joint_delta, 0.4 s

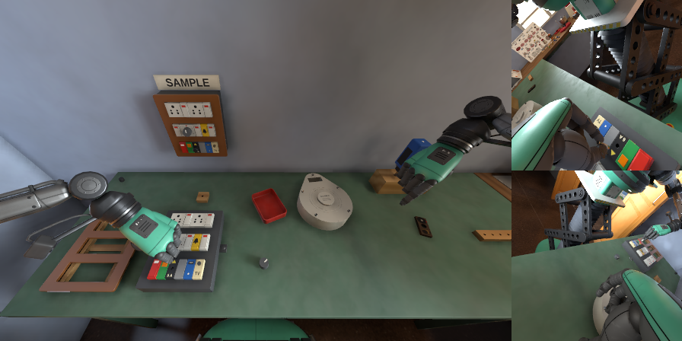R joints 69 70 -59 76 114 -109 -110, 415 -420 174, -2 -2 -100, -51 86 -1, 43, tips 15 7 125, 15 87 125, 7 44 74, -10 40 66, -22 39 59. L joints 77 85 -89 129 115 -66 -81, 281 214 105, 0 0 -100, 40 92 0, 0, tips 15 -38 124, 16 -55 126, 7 -45 67, -10 -41 59, -22 -41 54. Torso joints 261. Base. Head 0 38. Camera 132 0 538, 72 0 -69, 0 -100 0

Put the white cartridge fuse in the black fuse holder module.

R500500500501500500500499t500500500i500500500m500500500r500501499l500500500 L484500491501491510484500t501493498i501507498m500500500r500500500l500500500 B500500500
